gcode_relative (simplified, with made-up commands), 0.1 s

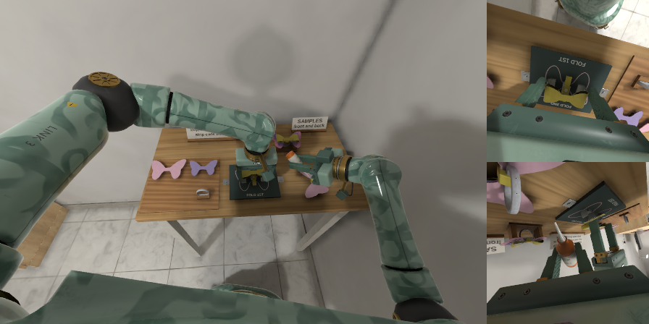R 505 -111 97, 43 76 -49, -87 50 1, 27. L 464 13 50, 0 -1 -100, -18 98 -1, 82. Base. Head 7 53. Camera 140 9 559, 60 7 -80, 12 -99 0

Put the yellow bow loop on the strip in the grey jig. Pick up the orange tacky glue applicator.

T1 G91 G1 X0.0 Y0.0 Z0.0 A0.0 B0.0 C0.0 S25.1
T2 G91 G1 X-1.0 Y0.0 Z-6.0 A0.0 B0.0 C-0.5 S80.3
